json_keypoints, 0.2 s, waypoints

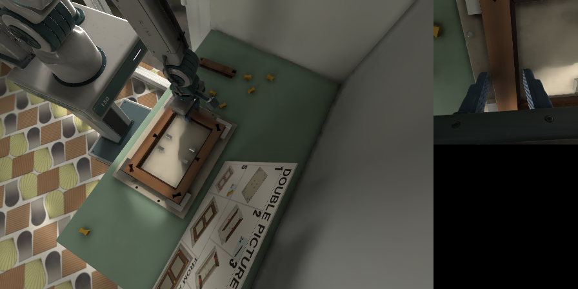R 429 20 879, 0 0 -100, -11 -99 0, 43. Base. Camera 639 -255 1522, -14 30 -94, 92 40 -1
{"arm": {"points": [429.1, 20.2, 999.0, 432.5, 51.2, 878.9, 425.2, -11.6, 879.1]}, "base": [0.0, 0.0, 0.000]}

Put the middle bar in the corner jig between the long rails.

{"arm": {"points": [427.3, 40.9, 1018.5, 430.8, 77.0, 898.3, 423.1, 3.9, 898.6]}}
